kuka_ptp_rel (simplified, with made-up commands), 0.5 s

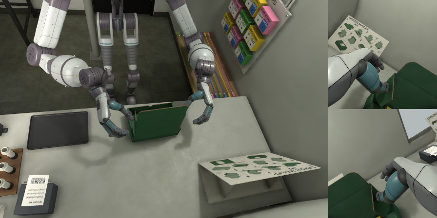R joints 44 29 -33 116 13 -52 99, 759 -27 202, 43 78 -45, 88 -47 3, 51, tips 21 23 153, 30 93 155, 6 94 154. L joints 27 35 -3 116 37 -48 74, 742 266 198, 50 -74 -45, -84 -54 -3, 51, tips 21 -23 153, 30 -94 155, 6 -93 155. Torso joints 509. Base. Camera 1132 -73 1005, -46 23 -86, 19 97 16

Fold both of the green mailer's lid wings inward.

R: PTP_REL {A1 8.50, A2 3.25, A3 -7.02, A4 -6.40, A5 20.89, A6 7.72, A7 -12.33}
R: GRIP(0.0)
R: SET_thumb({thumb_x 1.7, thumb_y 34.7, thumb_z -8.6})
R: SET_index({index_x 0.0, index_y -25.1, index_z -4.9})
R: SET_middle({middle_x 1.0, middle_y -16.4, middle_z -2.9})
L: PTP_REL {A1 7.28, A2 5.71, A3 -8.11, A4 -6.05, A5 20.27, A6 2.07, A7 -13.24}
L: GRIP(0.0)
L: SET_thumb({thumb_x 2.9, thumb_y -38.0, thumb_z -9.5})
L: SET_index({index_x 0.0, index_y 26.5, index_z -5.9})
L: SET_middle({middle_x 0.0, middle_y 15.9, middle_z -3.7})
